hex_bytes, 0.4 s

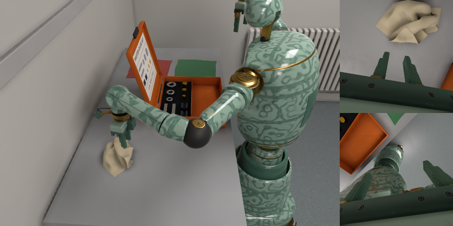R 340 495 1305, 0 100 0, 56 0 83, 110. L -187 721 736, -1 100 1, 27 -1 96, 31. Base. Camera 861, -2 62 78, 100 2 0

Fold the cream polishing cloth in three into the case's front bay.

80080080080080080000099861C87282E7CB52EB7D800800800
